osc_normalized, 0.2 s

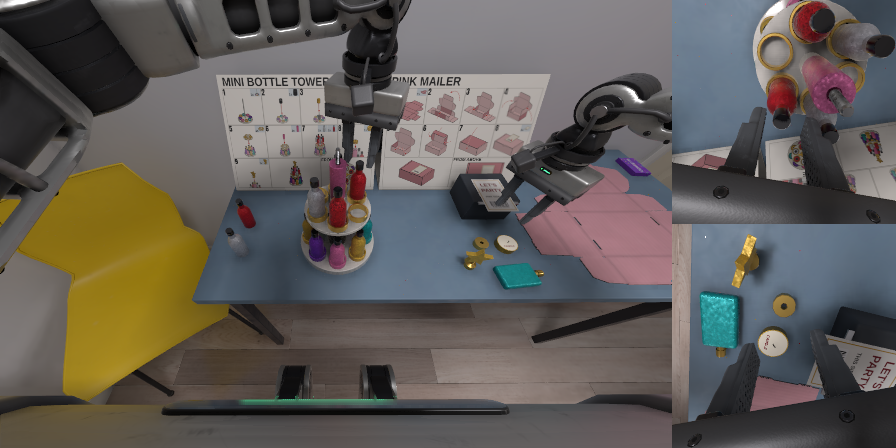R 418 -368 142, 0 0 -100, 89 45 0, 46. L 455 -43 242, -1 0 -100, 39 92 0, 32. Base. Head 0 53. Camera 115 0 489, 61 0 -80, 0 -100 0

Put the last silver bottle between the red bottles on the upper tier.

[0.000, 0.000, 0.000, 0.000, 0.000, 0.000, 0.17, 0.048, 0.097, 0.138, -0.001, 0.001, 0.097, 0.37, 0.000, 0.000, 0.000, 0.000, 0.000]
